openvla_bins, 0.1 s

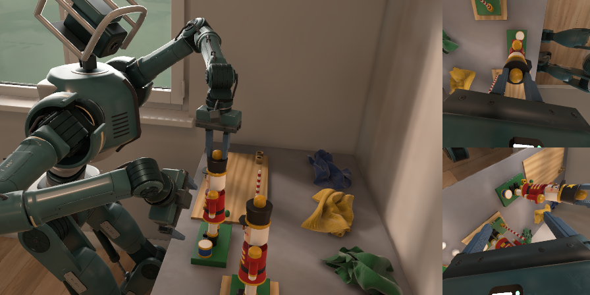R -82 146 933, 29 43 85, 21 -90 38, 110. L -11 14 1084, -4 91 41, -94 -17 29, 32. Base. Camera 1501, 5 -91 -41

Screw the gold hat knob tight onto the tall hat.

128 128 128 128 128 128 255 128 128 128 128 128 128 38 128 128 128
